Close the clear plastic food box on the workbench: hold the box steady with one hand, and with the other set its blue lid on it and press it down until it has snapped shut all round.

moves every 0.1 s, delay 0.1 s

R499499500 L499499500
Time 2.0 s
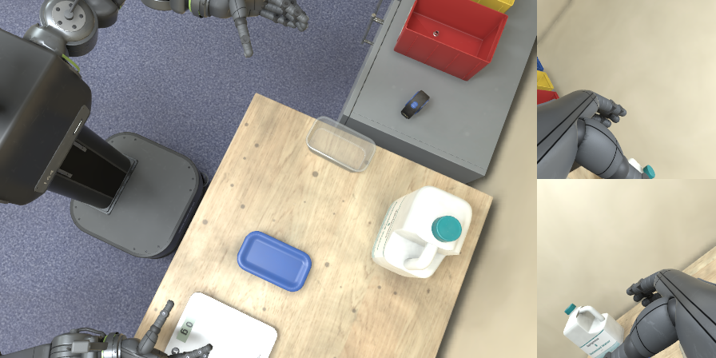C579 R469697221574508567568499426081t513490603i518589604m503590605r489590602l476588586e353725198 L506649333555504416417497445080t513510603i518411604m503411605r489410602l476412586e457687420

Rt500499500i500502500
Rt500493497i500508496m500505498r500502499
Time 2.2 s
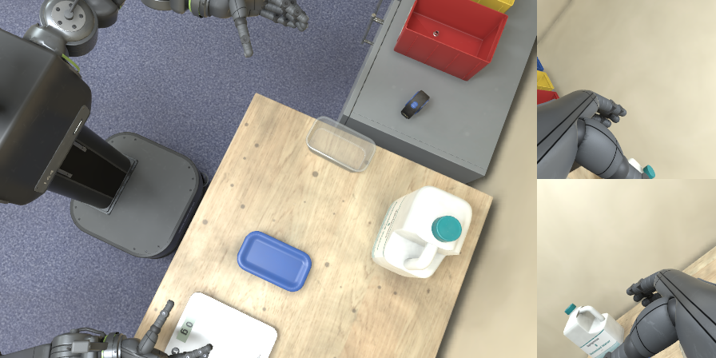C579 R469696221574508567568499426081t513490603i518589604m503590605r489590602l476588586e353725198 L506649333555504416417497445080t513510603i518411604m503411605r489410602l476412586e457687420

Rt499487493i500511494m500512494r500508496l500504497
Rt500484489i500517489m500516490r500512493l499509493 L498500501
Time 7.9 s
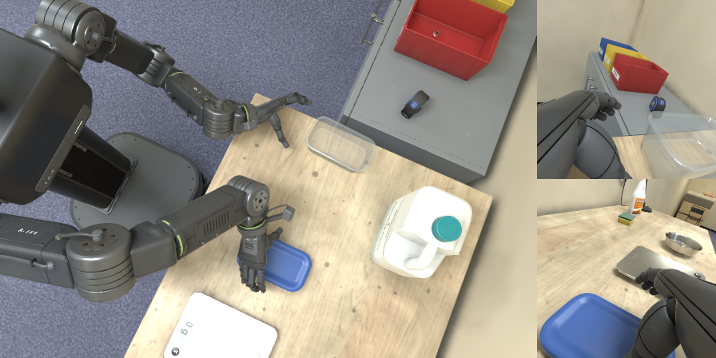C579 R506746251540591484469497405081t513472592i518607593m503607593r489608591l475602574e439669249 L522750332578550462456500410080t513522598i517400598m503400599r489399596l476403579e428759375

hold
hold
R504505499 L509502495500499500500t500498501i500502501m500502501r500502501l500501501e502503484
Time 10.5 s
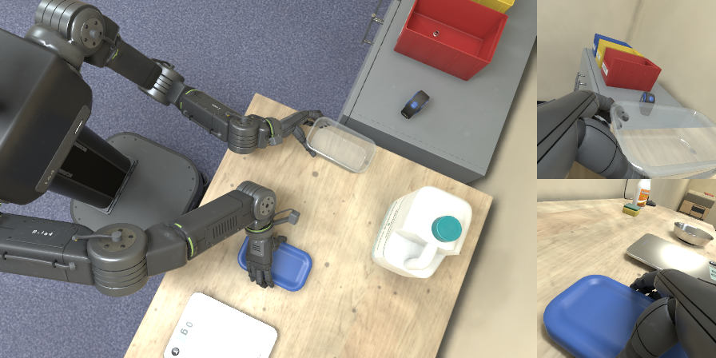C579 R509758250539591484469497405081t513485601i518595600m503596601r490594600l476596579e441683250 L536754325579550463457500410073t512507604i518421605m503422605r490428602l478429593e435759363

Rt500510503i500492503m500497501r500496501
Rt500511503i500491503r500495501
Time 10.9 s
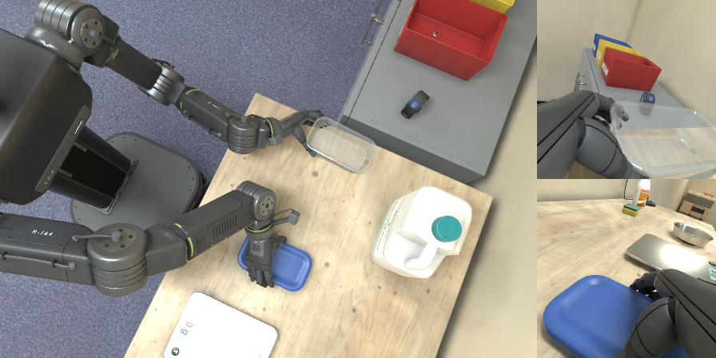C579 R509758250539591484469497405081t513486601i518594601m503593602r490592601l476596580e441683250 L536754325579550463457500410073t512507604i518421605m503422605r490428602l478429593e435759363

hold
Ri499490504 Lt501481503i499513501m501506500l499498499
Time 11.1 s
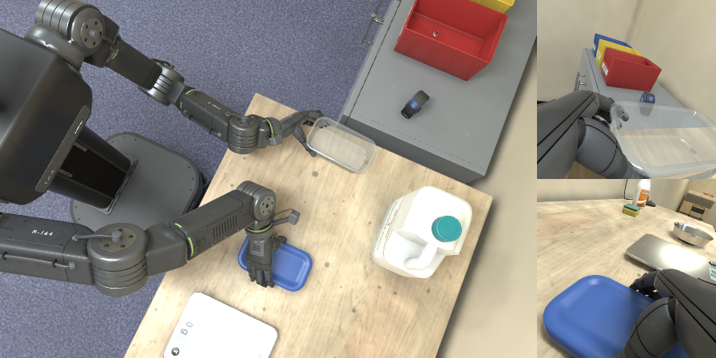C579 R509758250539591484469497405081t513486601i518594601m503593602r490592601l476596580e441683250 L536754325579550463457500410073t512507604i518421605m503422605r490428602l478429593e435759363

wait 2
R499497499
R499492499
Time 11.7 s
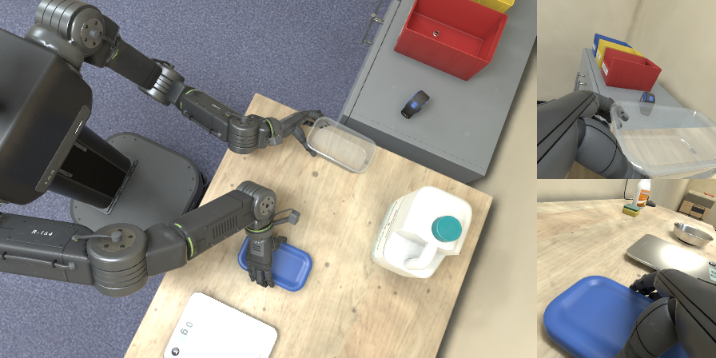C579 R510758250539591484469497405081t513486601i517595601m503593602r489592601l476596580e441682250 L536754325579550463457500410073t512507604i518420605m503422606r490428602l478429593e435759363

R499456505500494499500e495465496 L493499495500506500500
R499450509500487498500e490463484 L489499490500513500500
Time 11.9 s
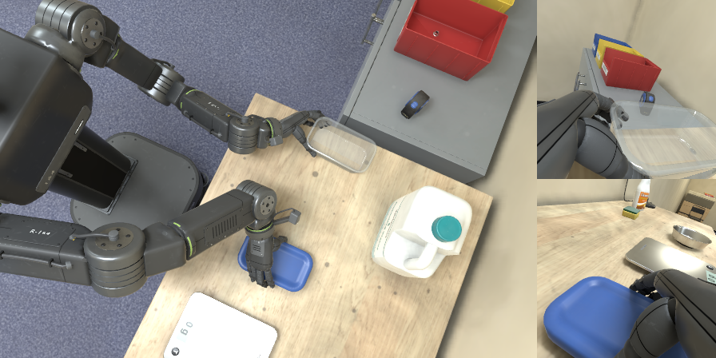C579 R510754250539591484470497405081t513486601i517594601m503593602r489592601l476596580e441678251 L536754325578550463457500410073t512507604i518420605m503422606r490428602l478429593e435759363

R499453511500478497500e487467472 L486499486500522500500
R500462512501471496500e485476464 L485499484500528500500
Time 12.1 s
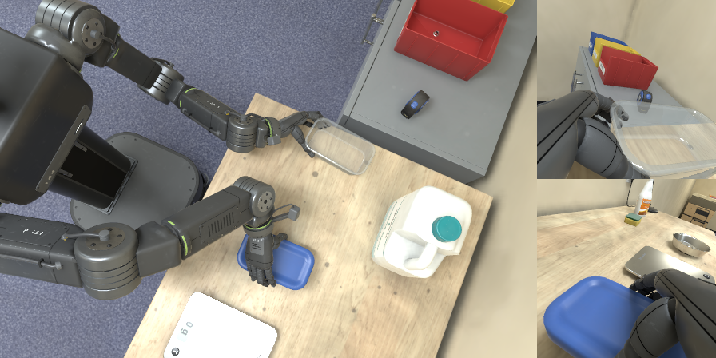C579 R510748251540591485472497404081t513486601i517594601m503593602r489592601l476596580e440672249 L535754325577550461455500411073t513507604i518420605m504422606r490428602l478429593e434759364

R500472512501467496500e483480463 L487499485500532500500
R501479513502465496500e483484465 L489499486500534500500
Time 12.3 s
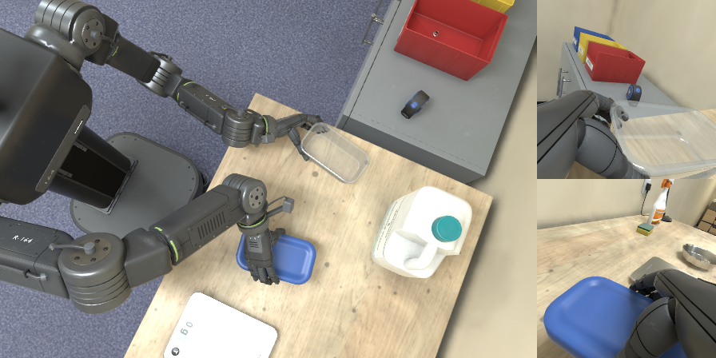C579 R510739254544590492489497401081t513486601i517594601m503593602r489592601l476596580e437667244 L532754321570550449441500419073t513507604i518420605m504422606r490428602l478429593e433759370

R500484513503465496500t499513503i500491503r501498501l500499501e483489466 L492499486500534500500t501483503i499515501
R500488514503465496500e483498463 L494499486499534500500
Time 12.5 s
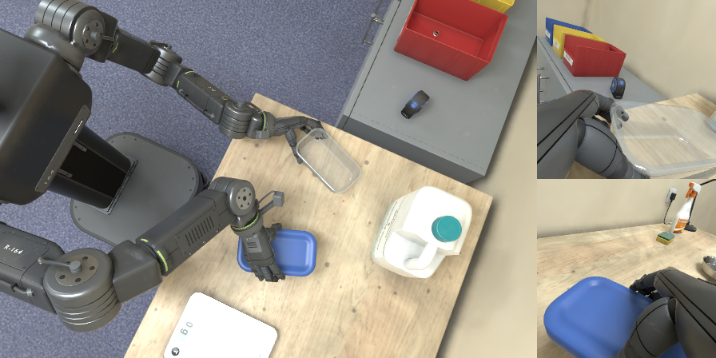C579 R510735256546589502508498400081t513486601i517594601m503593602r489592601l476596580e435664238 L530754318559550437427500432073t513506604i518420605m504422606r490428602l478429593e434757377

R500491513504465496500e483510459 L496499485499534500500
R501493512504465496500r500496501e483519458 L497499484499535500500
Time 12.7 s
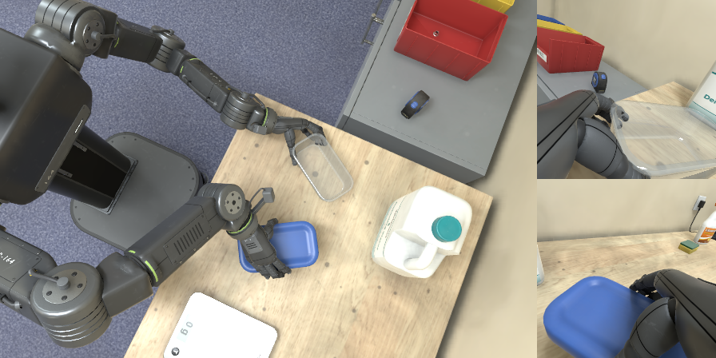C579 R511733259547588512527499404081t513486601i517594601m503593602r490592601l476595580e432663233 L529754316546550427416500446073t513507604i517420605m504422606r490428602l478428593e436754385

R502495511504465496500e483517463 L497499482500535500500
R502497512504465497500m501497501l499492506e484513470 L498499480500535500500
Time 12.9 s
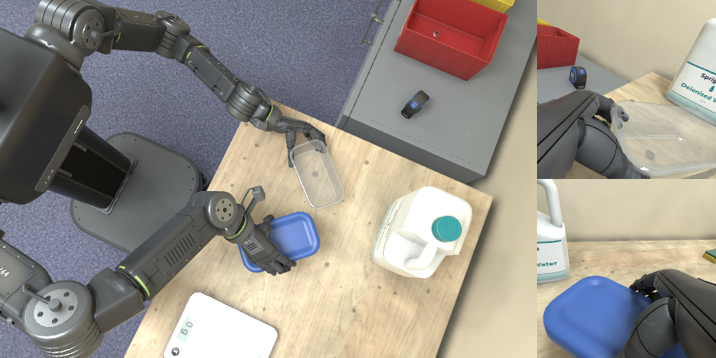C579 R511732261545586523545500411081t513486601i517594601m503593602r490592601l476595580e429665226 L528754312532550419407500464073t513508604i517421605m504422606r490428602l478428593e441748393

R502499513504465497500 L497499478500534500500
R502500513505466498500 L497499477500534501500
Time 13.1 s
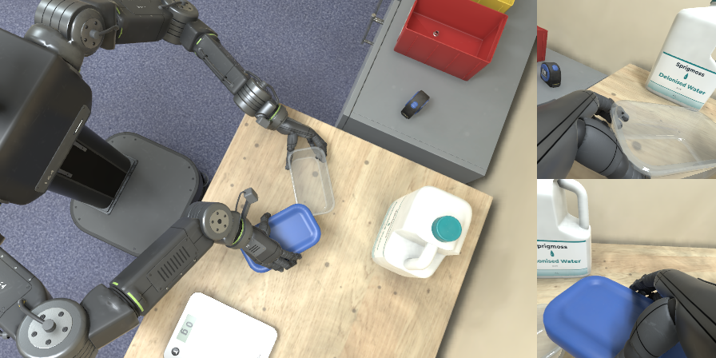C579 R511731264541585533562500421081t513486601i517594601m503593603r489591601l476594582e426667221 L527754309515550415402500483073t513508604i517421605m504422606r490428602l478428593e448741398

R502501513505467498500r501499501l501497502 L496499477500531501500t499482503i499513500
R502502512505469499500t497513503r501498501 L497499478500528500500e540458491
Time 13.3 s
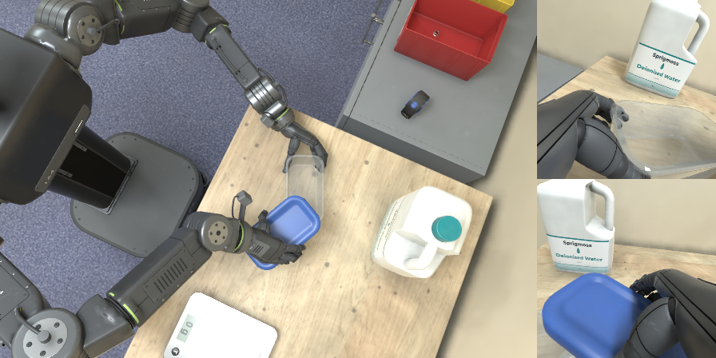C579 R512731266534584542576501435081t514486601i517594601m503592603r489591601l475591584e424668217 L526754304498550413400500502073t513508604i518421605m504422606r490428602l478428592e456732401

R502503512505473499500 L497499478500524500500
R502503511504478499500t495512502i501490503m500497500r500496501l501498501 L494498476500520500500
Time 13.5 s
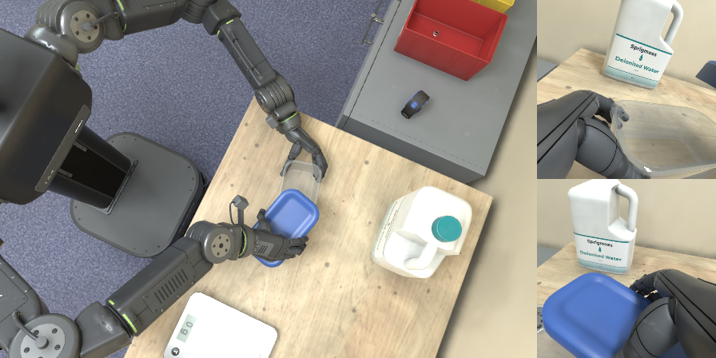C579 R512732269527583549586502450081t515486601i517594601m504593603r490591602l476591584e423669216 L525754300483550415402500519073t513507604i518421605m504422606r490428602l478428592e463723401

R502503509503485499500 L492498479499515500500
hold
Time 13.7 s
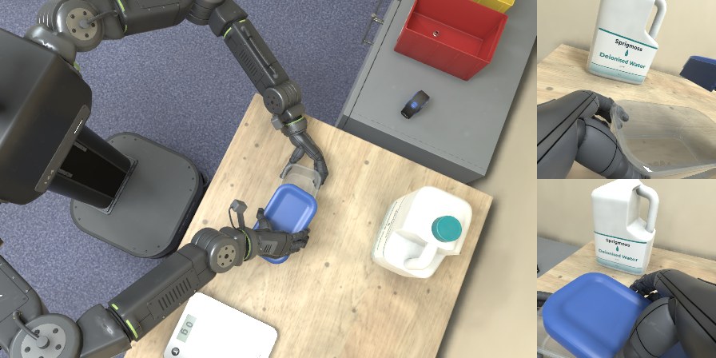C579 R512732271520582554593503462081t515487601i517595601m504593603r490591602l476591584e424669216 L524754297474550418405500530073t513507604i517421605m504422606r490428602l478428592e466722397

hold
hold
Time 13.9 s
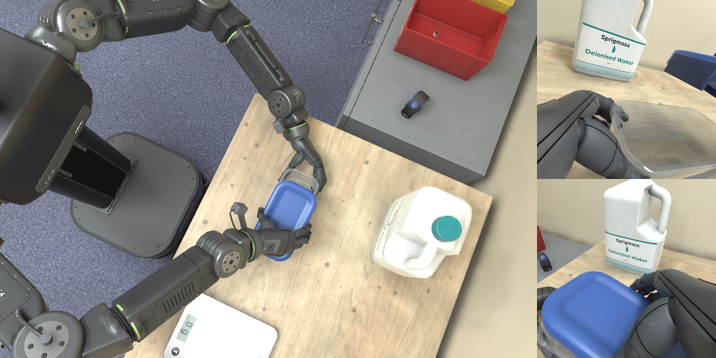C579 R513733272516581557595503468081t514487601i517595601m503593603r490591602l476591584e424668217 L523754294468550419407500537073t512507604i517421605m504422606r490428602l478428592e467724395

hold
Rt494512503r501497501l501499500
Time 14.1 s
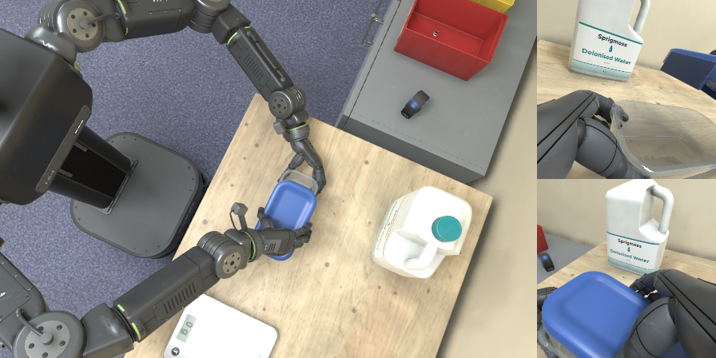C579 R513733273516581557595503469081t514487601i517595601m503593603r490591602l476591584e424668217 L523754294467549419407500537073t512507604i517421605m504422606r490428602l478428592e467724395

R499500502 L499499499
R503502509497500500500
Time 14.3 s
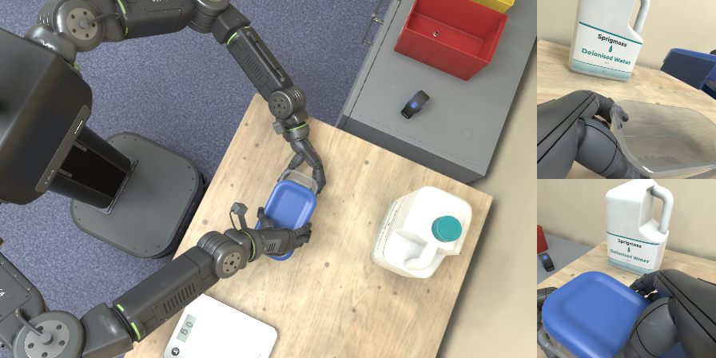C579 R513733273516581557595503469081t514486601i518594601m503593603r490591602l476591584e424668217 L523754294467549419407500538073t512507604i517421605m504422606r490428602l478428592e467724395

R506505517494500500500
R509511523491500501500
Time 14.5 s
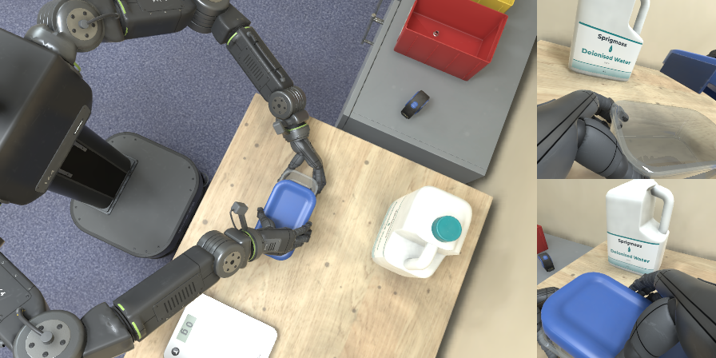C579 R513733273516581556595503469081t512485601i518594601m504592603r490591602l477591584e425668218 L523754294467549419407500537073t512507604i517421605m504422606r490428602l478428592e467724395

R509516525490500501500t498514503m500497501l500501500e519514524
R507519520491499501500e516522518
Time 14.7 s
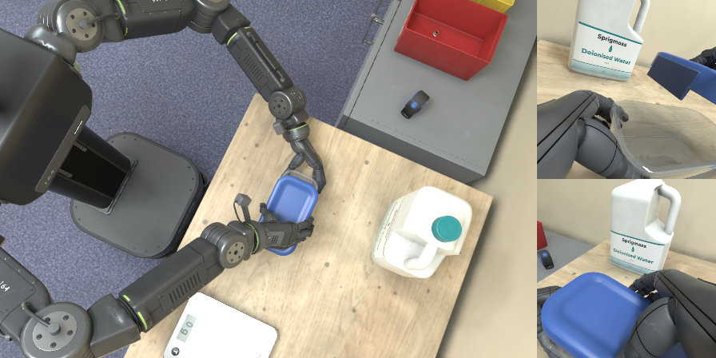C579 R515734276516583553595502469081t512485601i518594601m504592603r490591602l477591584e428669221 L523754294467549419407500537073t512507604i517421605m504422606r490428602l478428592e467724394

R504519513493499500500e511525510
R501516506496500500500e507522505
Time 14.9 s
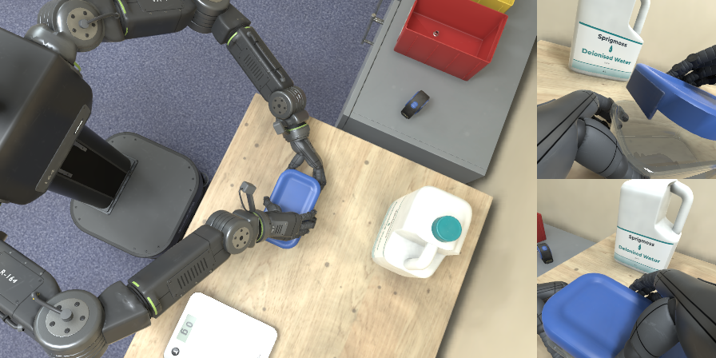C579 R516738280515586548595501469081t512486601i518594601m504593603r490592602l477592583e430672225 L523754294467549419407500537073t512507604i517421605m504422606r490428602l478428592e467724394

R500511501t499512503m500496501r500495501l499501500
R499508500
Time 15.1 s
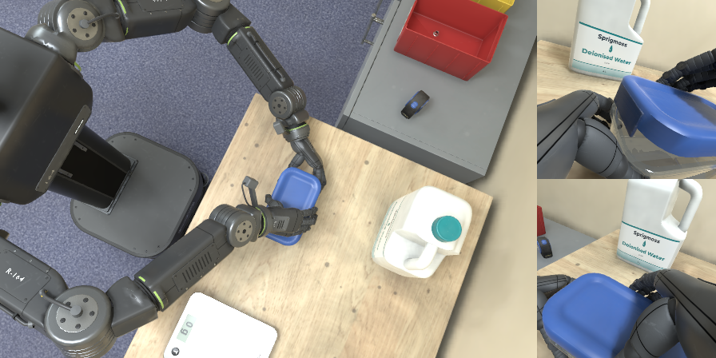C579 R517741282514588545595500469081t512487601i518594601m504593603r490592601l477592583e432675226 L523754294467549419407500537073t512507604i517421605m504422606r490428602l478428592e467724395

R498505500
R497504502r500497501l500499501
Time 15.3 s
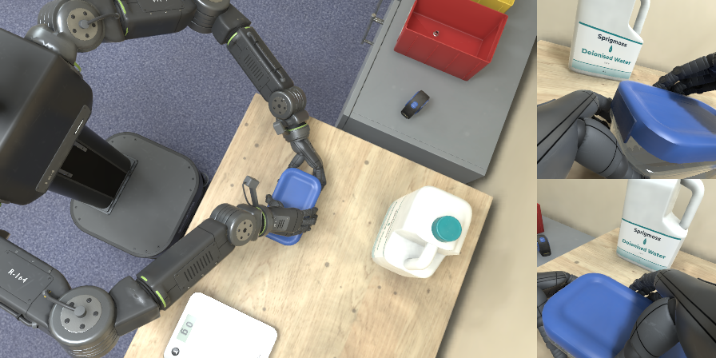C579 R517742282514588545595500469081t512486601i518594601m504593603r490591601l476593583e432677226 L523754294467549419407500537073t512507604i517421605m504422606r490428602l478428592e467724395

R497502503
R497501504 Lt501483503i500514501
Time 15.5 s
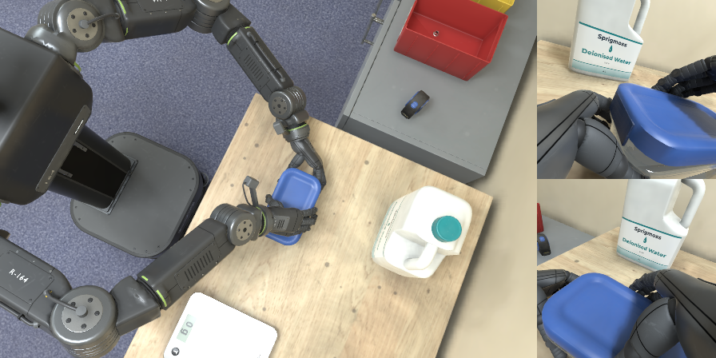C579 R517743282515588545595500469081t512486601i518594601m504593603r490591601l476592583e432678226 L523754294467549419407500537073t512507604i517421605m504422606r490428602l478428592e467724395

R497500504499500499500
R497501503498500496500
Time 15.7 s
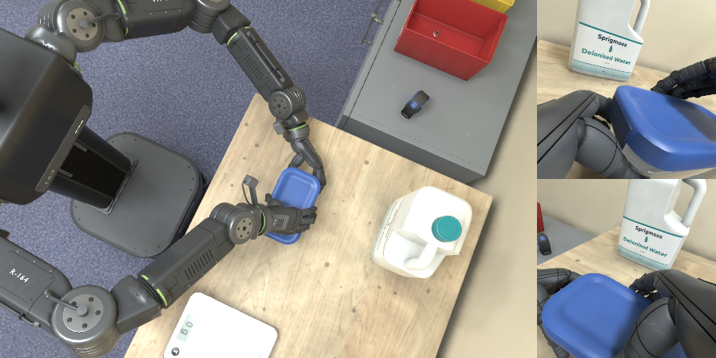C579 R517743283515588545595500469081t512486601i518594601m504593603r490591601l476592583e432678226 L523754294467549419407500537073t512507604i517421605m504422606r490428602l478428592e467724395

R497502502496500494500t500512503r500496501l499500500
R499503502494500496500
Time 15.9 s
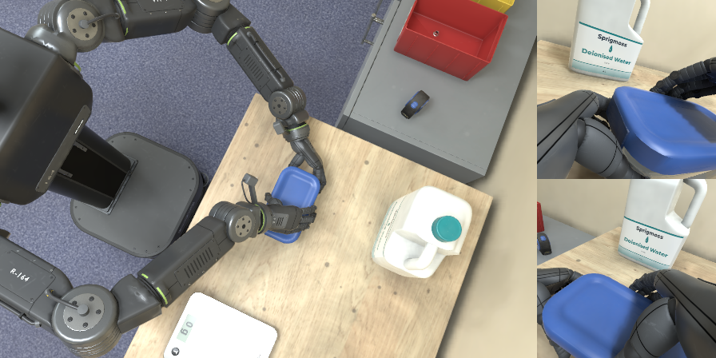C579 R517744283516588544595499469081t512486601i518594601m503593603r490591601l476592583e432678226 L523754294467549419407500537073t512508604i518421605m504423606r490428602l478428592e467724395

R500504501492500499500
R500505501491500502500e507502512
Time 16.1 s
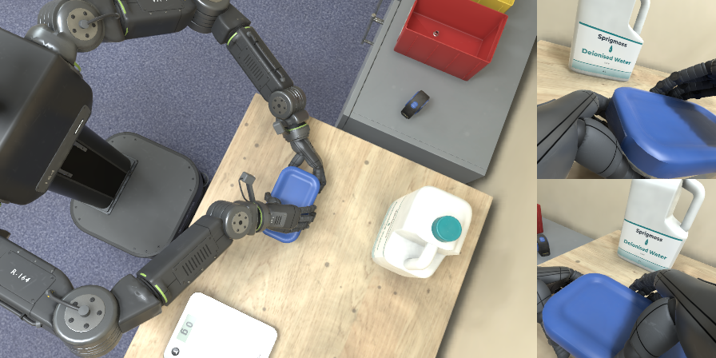C579 R517744283519589541595495469081t513486601i518594601m503593603r490591601l476592583e432679226 L523754294468549419407500537073t512508604i518421605m504423606r490428602l478428592e467724395

R499505500491500503500e506504510
hold
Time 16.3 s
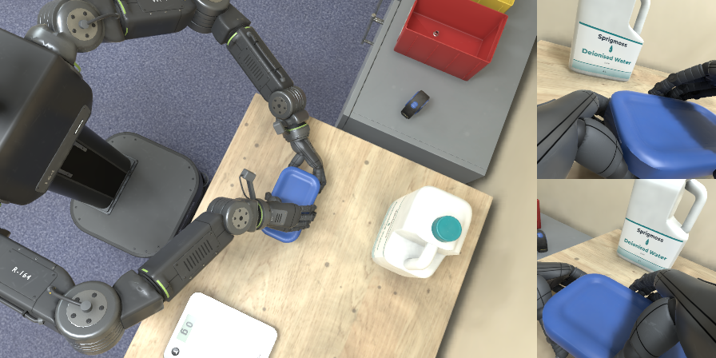C579 R517745283518591537595494469081t513486601i518594601m503593603r490591601l476592583e433679228 L523754294468549419407500537073t512508604i518421605m504423606r490428602l478428592e467724395

hold
R498501500
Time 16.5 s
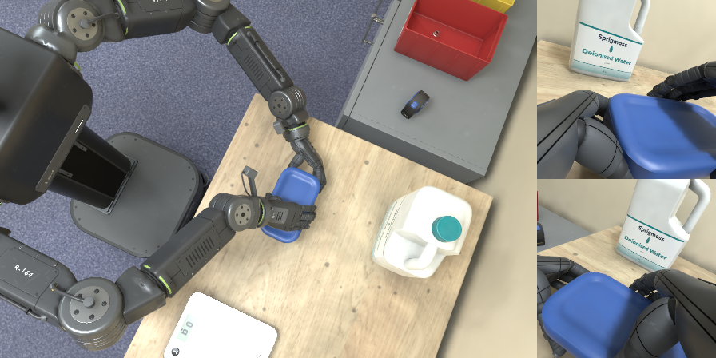C579 R517746283516593533595494469081t513486601i518594601m503593603r490591601l476592583e434679229 L523754294468549419407500537073t512508604i518421605m504423606r490428602l478428592e467724395

Ri500489504r501497501l501501499
hold
hold
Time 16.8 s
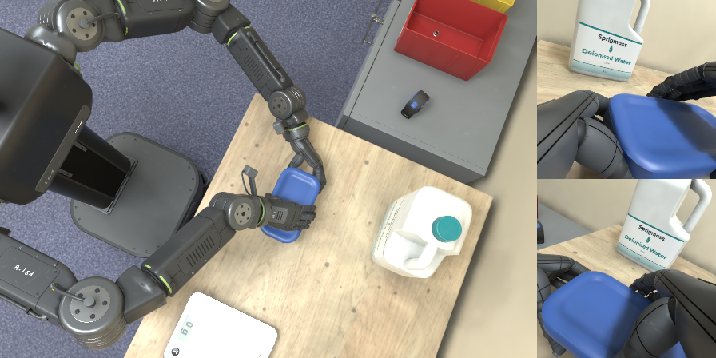C579 R517746283516593532595494469081t514486601i518595601m503593603r490591601l476592583e434679229 L523754294468549419407500537073t512508604i517421605m504423606r490428602l478428592e467724395

R499502500
R499504500
R499506500
R499509500
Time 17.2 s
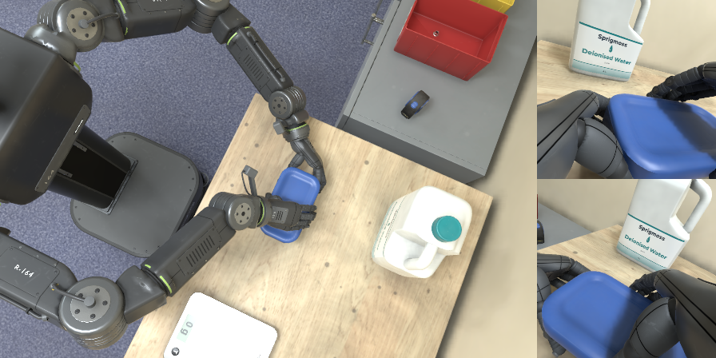C579 R517746283516593532595494469081t514486601i518595601m504593603r490591601l477592583e434680229 L523754294468549419407500537073t512508604i517421605m503423606r490428602l478428592e467724394

R499511500t497511503r500496501l499502499
R499512500500500501500
